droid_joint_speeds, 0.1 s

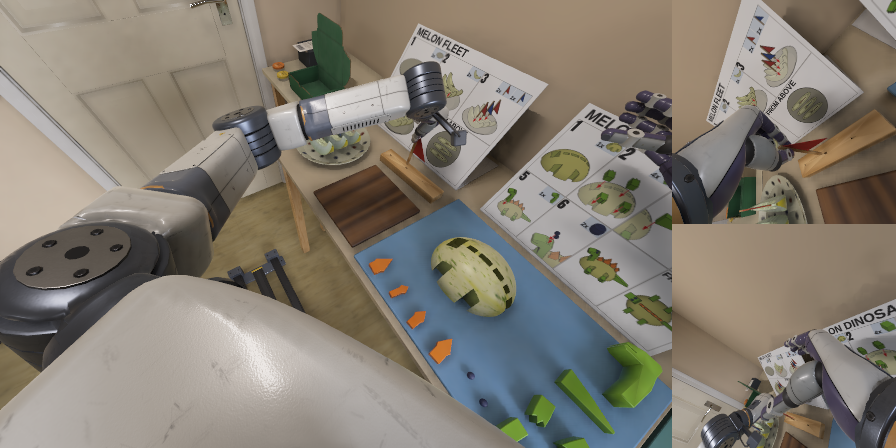R joints 36 46 -22 117 -127 34 -83, 601 -141 349, 30 95 -4, 95 -30 3, 96, tips 15 -12 123, 21 106 124, 4 106 125, -13 107 122, -28 104 102. L joints 70 30 -67 87 34 -75 27, 698 150 142, 19 30 -94, -94 34 -8, 0, tips 15 -38 125, 16 -53 126, 6 -44 72, -10 -40 64, -21 -39 58. Torso joints 620. Base. Camera 111 37 559, 48 30 -83, 53 -85 0

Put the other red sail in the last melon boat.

[-0.01, 0.00, 0.01, 0.02, -0.02, 0.01, 0.02, 0.00, 0.000, 0.000, 0.000, 0.000, 0.000, 0.000, 0.000, 0.000, 0.000, 0.000, 0.000, 0.000, 0.000, 0.000, 0.000, 0.08, 0.25, 0.12, 0.19, 0.20, -0.08, -0.15, 1.00, 0.000, 0.000, 0.000, 0.000, 0.000, 0.000, 0.000, 0.000, 0.000, 0.000, 0.000, 0.000, 0.000, 0.000, 0.000, 0.001, 0.000, 0.000, 0.00]
